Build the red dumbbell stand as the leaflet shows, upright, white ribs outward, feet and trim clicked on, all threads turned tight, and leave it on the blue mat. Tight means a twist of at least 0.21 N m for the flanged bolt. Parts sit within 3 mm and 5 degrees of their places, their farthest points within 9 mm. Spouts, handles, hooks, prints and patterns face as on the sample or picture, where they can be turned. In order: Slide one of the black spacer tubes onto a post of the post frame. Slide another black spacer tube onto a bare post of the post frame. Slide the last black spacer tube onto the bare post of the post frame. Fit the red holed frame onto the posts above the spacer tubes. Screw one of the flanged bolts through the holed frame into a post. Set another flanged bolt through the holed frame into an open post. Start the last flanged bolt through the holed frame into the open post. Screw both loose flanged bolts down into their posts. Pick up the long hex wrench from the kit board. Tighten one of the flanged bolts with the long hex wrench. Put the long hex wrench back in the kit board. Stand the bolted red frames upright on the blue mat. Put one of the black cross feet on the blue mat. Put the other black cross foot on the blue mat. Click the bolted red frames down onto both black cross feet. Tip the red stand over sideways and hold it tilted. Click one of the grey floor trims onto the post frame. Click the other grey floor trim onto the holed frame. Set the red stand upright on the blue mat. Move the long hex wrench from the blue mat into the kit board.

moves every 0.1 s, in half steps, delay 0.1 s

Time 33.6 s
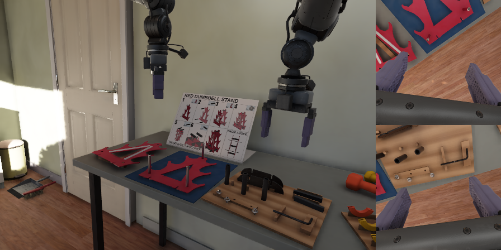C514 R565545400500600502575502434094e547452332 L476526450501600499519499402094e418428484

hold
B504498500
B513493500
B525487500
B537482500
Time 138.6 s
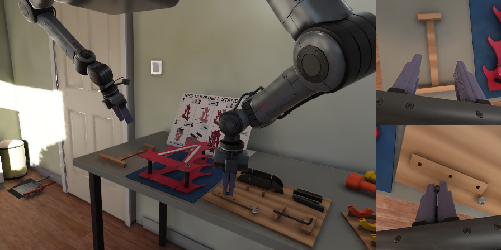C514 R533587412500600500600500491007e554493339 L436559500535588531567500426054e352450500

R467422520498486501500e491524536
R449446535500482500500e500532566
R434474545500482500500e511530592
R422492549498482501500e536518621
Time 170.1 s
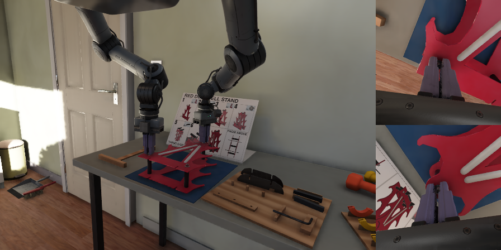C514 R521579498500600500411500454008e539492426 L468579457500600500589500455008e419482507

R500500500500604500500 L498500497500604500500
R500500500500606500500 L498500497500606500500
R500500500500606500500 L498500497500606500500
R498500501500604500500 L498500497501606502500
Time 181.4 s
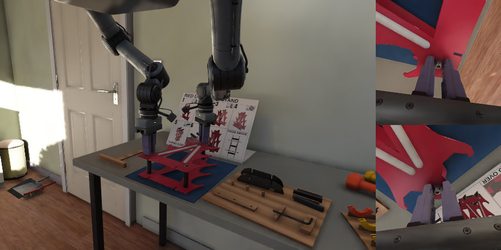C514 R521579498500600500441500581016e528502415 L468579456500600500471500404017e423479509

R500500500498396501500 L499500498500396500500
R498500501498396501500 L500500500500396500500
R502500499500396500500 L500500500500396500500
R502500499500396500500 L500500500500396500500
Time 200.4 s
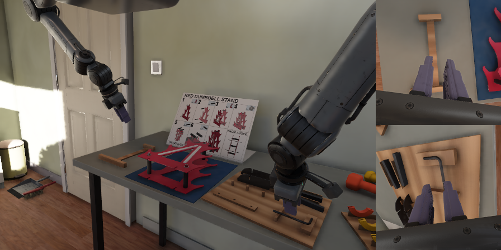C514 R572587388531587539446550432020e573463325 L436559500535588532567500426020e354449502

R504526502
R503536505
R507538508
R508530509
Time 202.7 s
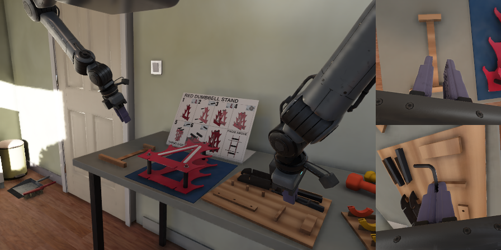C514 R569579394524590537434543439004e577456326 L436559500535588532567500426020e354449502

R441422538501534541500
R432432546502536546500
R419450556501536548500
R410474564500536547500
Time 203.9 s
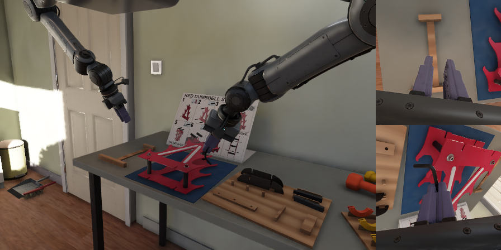C514 R512564434463581546412453511004e567481336 L436559500535588532567500426020e354449502

R411498570500534542500
R411498570500534542500
R411496570502534543500
R414498566501534541500
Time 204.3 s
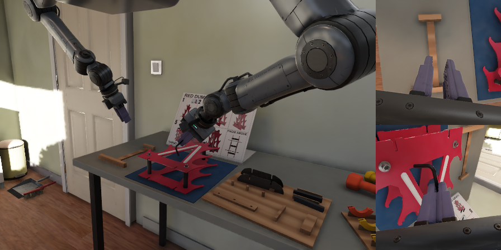C514 R493563450452566558438428530004e551496341 L436559500535588532567500426020e354449502

R421502562502532538500
R436512553502526531500
R453520538501520525500
R470518523500514519500
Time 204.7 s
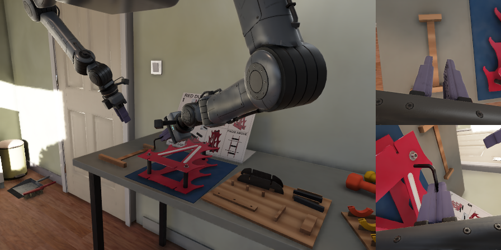C514 R478566461450553568465415540004e535504345 L436559500535588532567500426020e354449502

R484512512500508512500
R494506506500504504500
hold
hold
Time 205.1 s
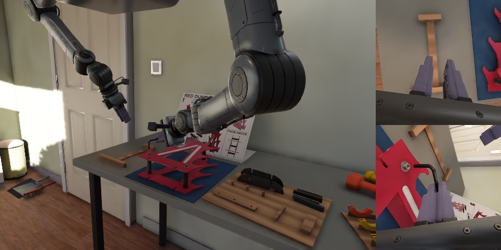C514 R476567463450550571471413541004e531506346 L436559500535588532567500426020e354449502

hold
R498504501500494500500
R498508504500488500500
R499512505500484500500
R498514504500482500500
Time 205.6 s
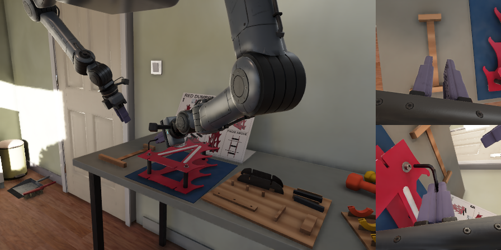C514 R475568463446550567469413539004e534506350 L436559500535588532567500426020e354449502

R497514502500488500500
R498512501500494500500
R497508499
R499506498
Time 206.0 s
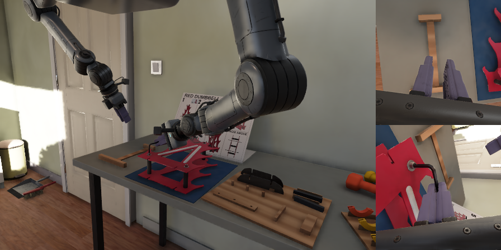C514 R475571464441550563466413536004e536507353 L436559500535588532567500426020e354449502

hold
hold
R500502500499500498500
hold
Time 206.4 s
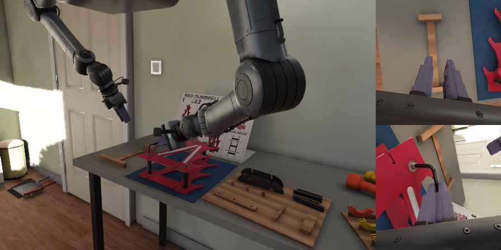C514 R475572464441550563466413536004e535507353 L436559500535588532567500426020e354449502

hold
R502500496500506500500e502498492
R504500495500512500500
R506498494500518500500
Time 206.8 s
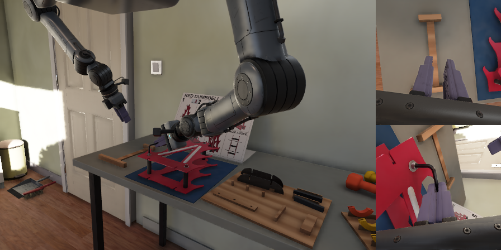C514 R475572464443550565467413538004e535507352 L436559500535588532567500426020e354449502

R507498491500524500500
R507498491500528500500
R507500491500530500500
R505500490498530501500
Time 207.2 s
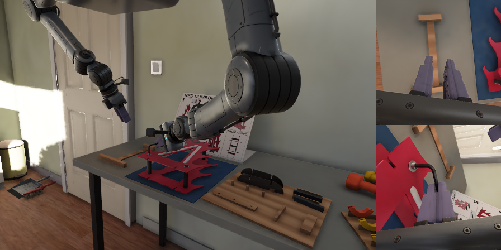C514 R476572462456550575474413542004e527506344 L436559500535588532567500426020e354449502

R505500490498530501500
R505500490498530501500
R505500490500530500500
R504500491500526500500
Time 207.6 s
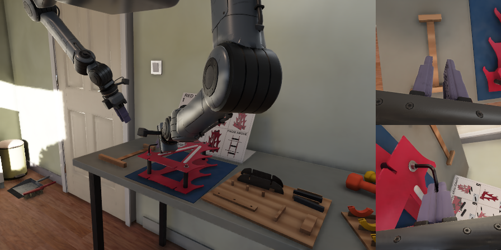C514 R477572461473550582483413547004e516504338 L436559500535588532567500426020e354449502

R502500492498518501500
R501500495498512501500
hold
hold
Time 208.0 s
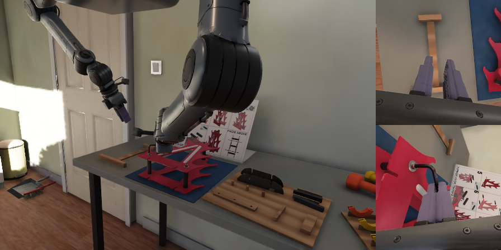C514 R478572460482550584488414549004e512503336 L436559500535588532567500426020e354449502

hold
R500500500501496502500
R500500500501492502500
R498496501498490501500
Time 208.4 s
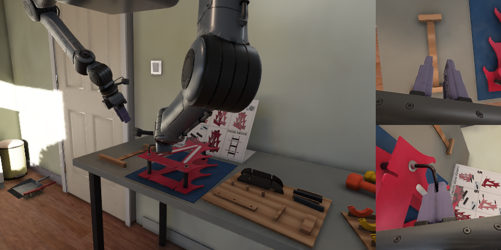C514 R478572460479550584487413548004e514503337 L436559500535588532567500426020e354449502

R498490501497490499500
R500476500500494500500
R501466502
R512472509
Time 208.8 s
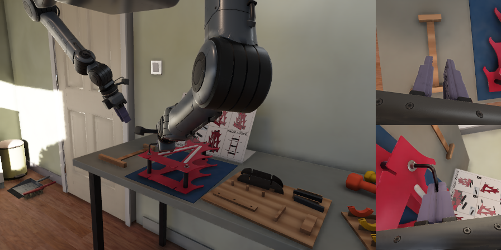C514 R477568460475550583485414548004e516503336 L436559500535588532567500426020e354449502

R527484521
R549492538
R565496550
R577498559500502500500e545514543
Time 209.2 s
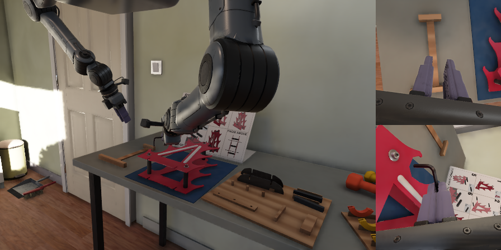C514 R485565466475550583485413548004e521505340 L436559500535588532567500426020e354449502

R584498562
R585498563
R585498563500502500500
R584498562
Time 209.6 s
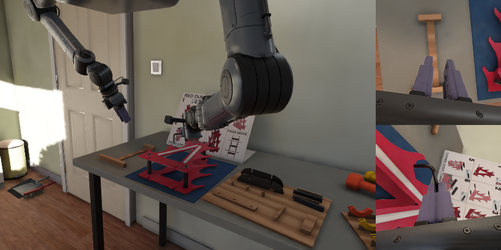C514 R504565480476550583485414548004e531507351 L436559500535588532567500426020e354449502

R582498563
R582498563500502500500
R577498559
R563500546
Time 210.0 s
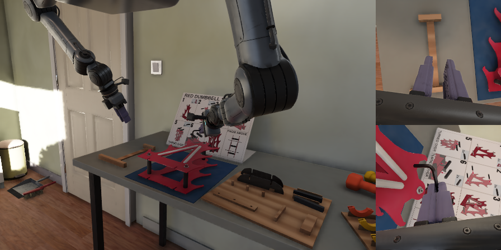C514 R522564494477550584486413548004e538508364 L436559500535588532567500426020e354449502

R547504535e525498538
R526514520e515498526
R511518507
R500512500
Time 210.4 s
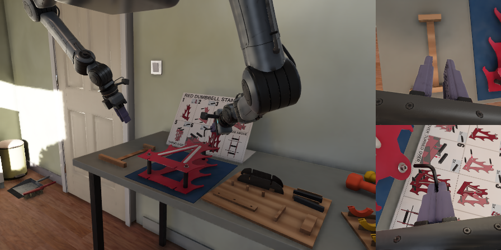C514 R531566500477550584486413548004e542508370 L436559500535588532567500426020e354449502

R500504500
hold
hold
R498504501500494500500
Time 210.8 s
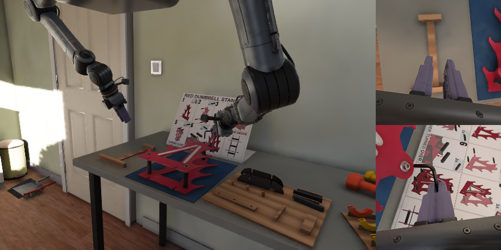C514 R531567500477550584486413548004e542508371 L436559500535588532567500426020e354449502

R498508504500488500500
R500510507500480500500
R500514507500478500500
R500514504500484500500
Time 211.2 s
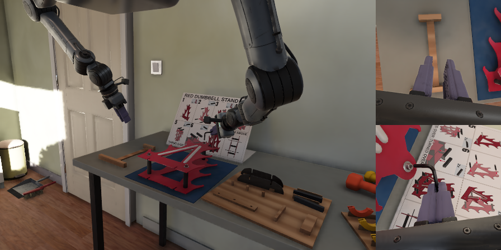C514 R531570502467550580480413546004e546507376 L436559500535588532567500426020e354449502

R498512501
R497510499
hold
R502504499
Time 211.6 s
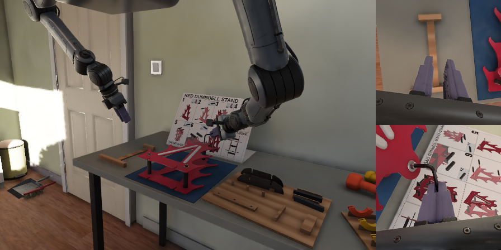C514 R530572502465550579479413545004e547506378 L436559500535588532567500426020e354449502

hold
hold
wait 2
R501500497500506500500
R502500496499512498500
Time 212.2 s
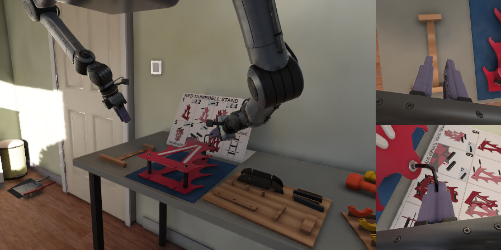C514 R530572502465550579479413545004e546507378 L436559500535588532567500426020e354449502

R503500493499520498500
R505500490500528500500
R504500488501534502500
R504500488500534500500
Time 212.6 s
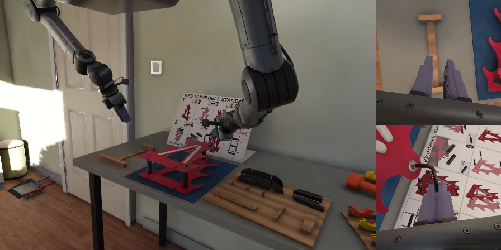C514 R531572500479550584486413548004e538509371 L436559500535588532567500426020e354449502

R503500489500532500500
R503500489499532503500
R501500490499526503500
R500500493498520501500
